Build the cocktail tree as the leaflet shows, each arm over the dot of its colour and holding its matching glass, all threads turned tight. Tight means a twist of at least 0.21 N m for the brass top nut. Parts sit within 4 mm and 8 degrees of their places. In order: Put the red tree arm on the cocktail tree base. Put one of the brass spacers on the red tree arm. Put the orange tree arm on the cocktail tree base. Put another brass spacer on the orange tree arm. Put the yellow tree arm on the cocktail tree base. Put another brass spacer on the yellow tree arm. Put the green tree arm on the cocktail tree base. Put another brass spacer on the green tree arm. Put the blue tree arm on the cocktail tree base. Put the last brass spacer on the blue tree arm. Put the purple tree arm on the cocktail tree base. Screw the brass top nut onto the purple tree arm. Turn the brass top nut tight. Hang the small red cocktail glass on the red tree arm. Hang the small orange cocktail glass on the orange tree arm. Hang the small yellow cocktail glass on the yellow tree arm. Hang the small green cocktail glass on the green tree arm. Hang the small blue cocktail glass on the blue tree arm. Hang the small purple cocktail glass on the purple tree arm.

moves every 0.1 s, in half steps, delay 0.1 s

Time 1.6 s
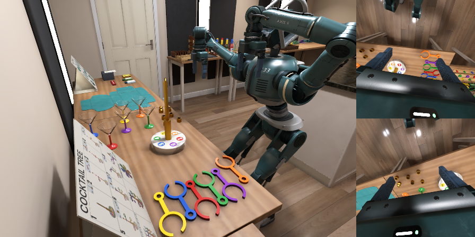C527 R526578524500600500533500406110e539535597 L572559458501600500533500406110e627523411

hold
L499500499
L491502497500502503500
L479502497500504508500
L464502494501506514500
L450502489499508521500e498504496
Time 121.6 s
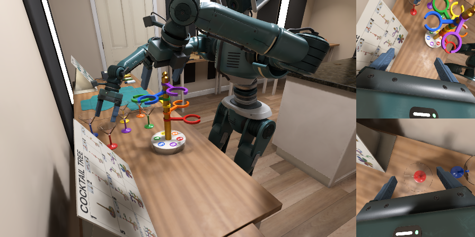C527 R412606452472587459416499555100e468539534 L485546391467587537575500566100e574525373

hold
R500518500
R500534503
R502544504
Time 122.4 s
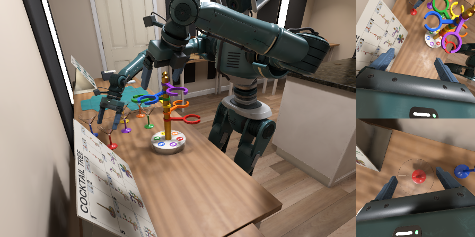C527 R412617453472587458416500555097e469544533 L485546391467587537575500566100e574525373

hold
hold
R500500500500500500496
hold
R500500500500500500496
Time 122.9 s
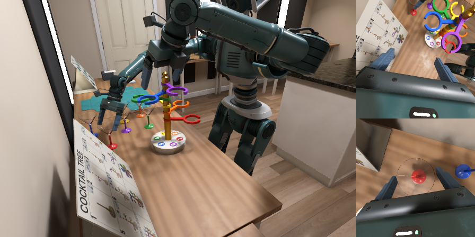C527 R412618453472587458416499555094e469545533 L485546391467587537575500566100e574525373

R500500500500500500496
R500500500500500500496
R500500500500500500496
R500500500500500500496
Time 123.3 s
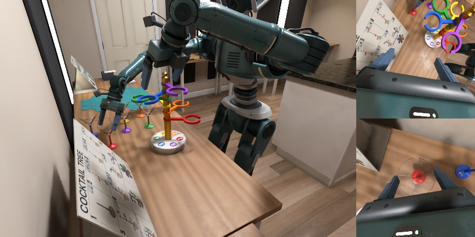C527 R412618453472587458416499555087e469545533 L485546391467587537575500566100e574525373

hold
R500500500500500500496
hold
R500500500500500500505
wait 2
R503476500
R506450497499498501500
R510428495494496503500
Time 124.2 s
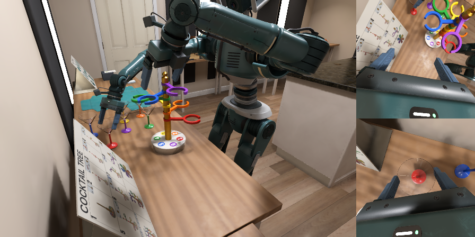C527 R413615453472586458416499555087e469544534 L485547391467587537575500566100e574525373

R518420495493494504500
R527402492489490506500
R535388489486488509500e500436547
R542382487483488509500e503436544
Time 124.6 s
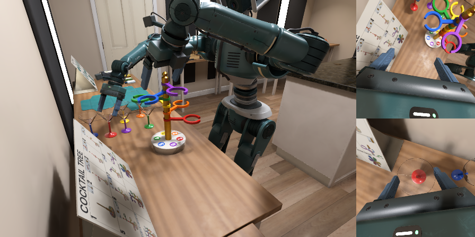C527 R416599452471583453414499551087e468535541 L485546391467587537575500566100e574525373

R546384486483488509500
R550386484482488508500
R555386482482488508500
R562392481482486508500
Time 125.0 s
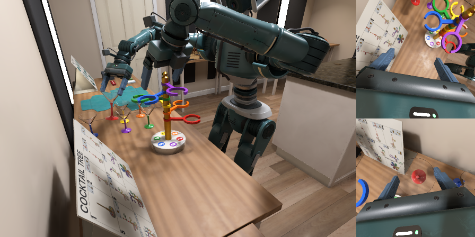C527 R427571448471573438409499542087e469522550 L485547391467587537575500566100e574525373

R567396481483486506500
R574400479483486506500
R580404479485484505500e515460516
R590414477487482505500
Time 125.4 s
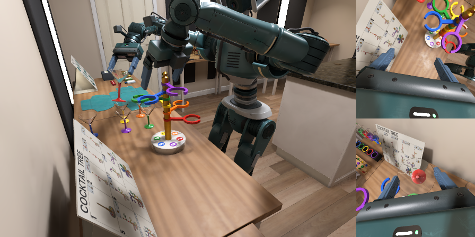C527 R442549444474563427406499533087e471515556 L485546391467587537575500566100e574525373

R598424474487482505500
R608438472489480503500
R614450472492478500500
R618464470494478500500
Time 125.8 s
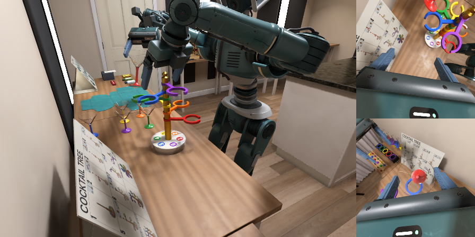C527 R461535439482557420402499522087e474507558 L485546391467587537575500566100e574525373

R621474467494478500500
R620486465494478500500e512474467
R620498465494478500500e513474460
R619516463497478500500e512478449
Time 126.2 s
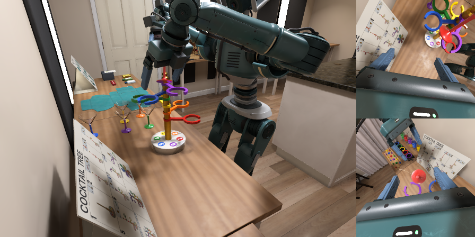C527 R486529432495553416400499506087e476502552 L485547391467587537575500566100e574525373

R615534462503480500500
R606554465507484501500
R597570470510486501500
R585586476514488499500
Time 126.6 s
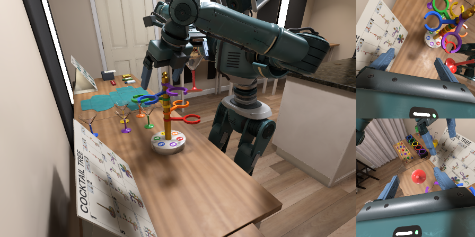C527 R513538424507555417400499490087e479498539 L485546391467587537575500566100e574525373

R579596480518492501500
R570604486524494503500e523510417
R565608492527494503500e530512418
R561610496527494503500e531520420
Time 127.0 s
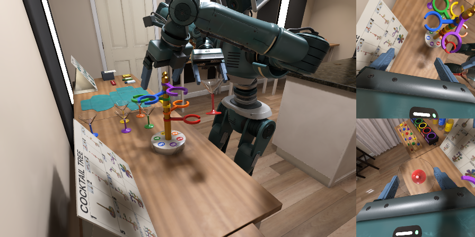C527 R529559420511567427401499484087e483500522 L485546391467587537575500566100e574525373

R558612499528494505500e532528418
R555610499527496506500e538532418
R552606500527496506500e540536422
R541584500521496503500e535534439
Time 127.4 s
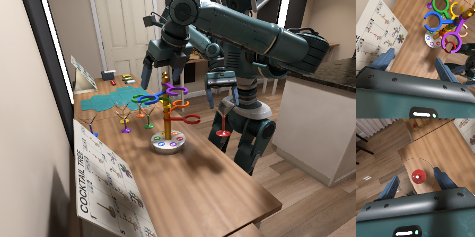C527 R541583419511581443402499480087e490505504 L485546391467587537575500566100e574525373

R528558502516498504500
R514530502
hold
hold
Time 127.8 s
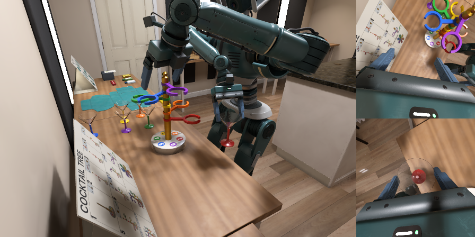C527 R547593419510587451402499479087e496511495 L485546391467587537575500566100e574525373

hold
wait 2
B500497500
B500490500
B500483500
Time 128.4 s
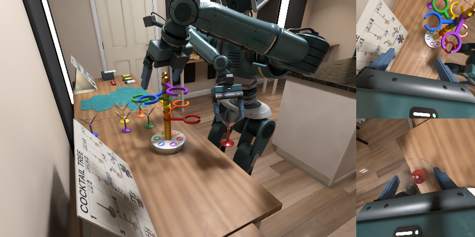C527 R547593419510586451402499479087e496511495 L485546391467587537575500566100e574525373

B499477499
B499472499
B499468499
B500466499
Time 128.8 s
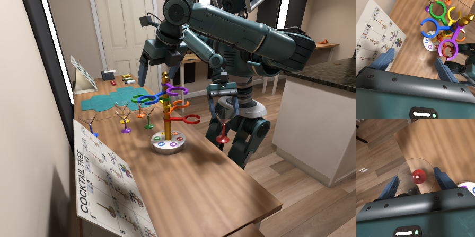C527 R542593428510586451402499479087e492511504 L481546400467587537575500566100e570525381

B500466499
B500466499
B499468499
B499472499
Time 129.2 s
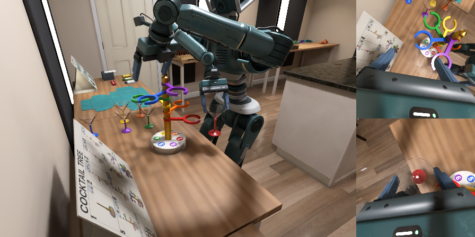C527 R536593441510586451402499479087e486511517 L475546413467587537575500566100e563525394

B499477499
B500483499
B500489500
hold
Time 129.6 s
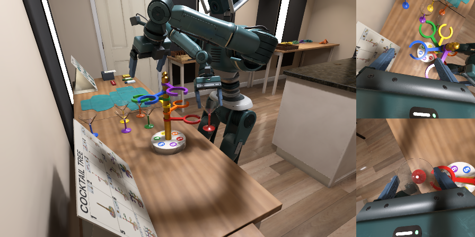C527 R531593451510586450402499480087e482511527 L470546423468587537576500565100e558525404

hold
hold
hold
hold
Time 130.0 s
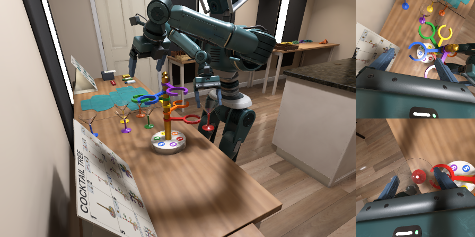C527 R531593452510586451402499480087e481511528 L470546424467587537576500566100e558525405

hold
hold
R496500499
R479498497501500501500
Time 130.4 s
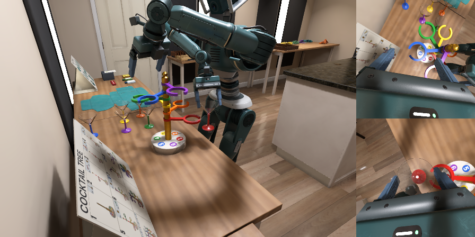C527 R531593452510586451402499480087e481511528 L470546424468587537576500566100e558525405

R457498493
R446500496
R442502501
R442504503
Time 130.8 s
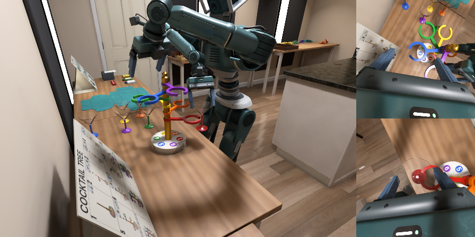C527 R524593451509587451402499480087e478512530 L470546424468587537576500566100e558525405

R448508503
R465524503
R480538501
R492544500e502518489
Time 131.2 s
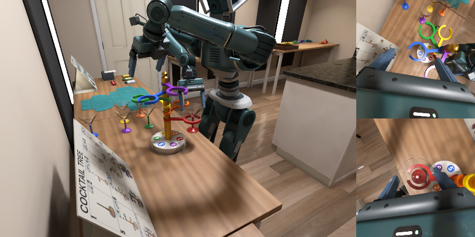C527 R513597452509587451402499480087e472515535 L470546424468587537576500566100e558525405

R499540499
R501526501
hold
hold
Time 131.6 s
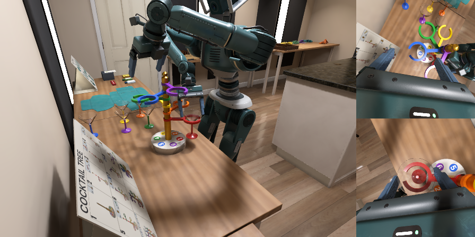C527 R512604452509587451402499480087e473519533 L470546424468587537576500566100e558525405

hold
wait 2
R499504499
R499510499
R500514500
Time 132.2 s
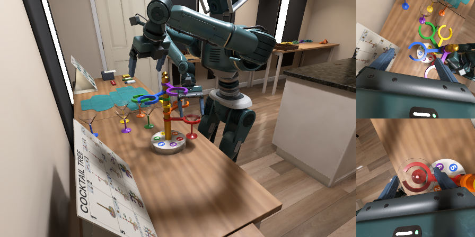C527 R512605452509587451402499480087e473519533 L470546424468587537576500566100e558525405

R501512501
hold
R500504500
hold
